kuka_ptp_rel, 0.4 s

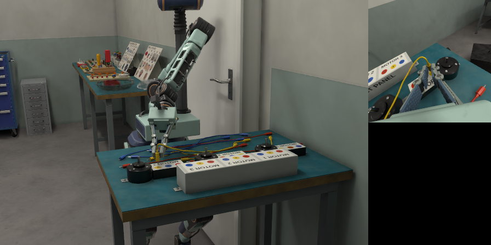R joints -40 38 -64 126 -25 -29 55, 623 -179 903, 79 -34 -50, -40 -92 0, 11. Torso joints 219. Base. Camera 1827 -480 1333, -92 30 -26, 32 95 -2

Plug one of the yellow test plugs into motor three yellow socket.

PTP_REL {A1 0.31, A2 0.38, A3 0.25, A4 -0.02, A5 0.21, A6 -0.34, A7 -0.02}
GRIP(0.0)
